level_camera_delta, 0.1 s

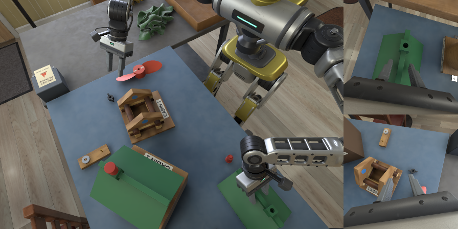R -240 586 516, -26 87 -43, -86 0 52, 42. L 247 702 86, 27 86 -42, -85 0 -53, 42. Base. Camera 771, -4 88 48, 100 4 0

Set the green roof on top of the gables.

L500500500501500501460 B500500500
